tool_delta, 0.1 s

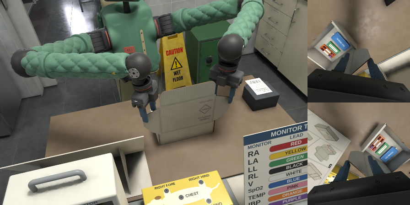R -70 637 652, 8 100 -4, 44 0 90, 55. L 213 637 720, -5 100 -7, 80 0 -59, 55. Base. Camera 832, -6 67 74, 100 8 0

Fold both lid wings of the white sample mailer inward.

R509510500500500500497 L509491499500500500460 B500500500
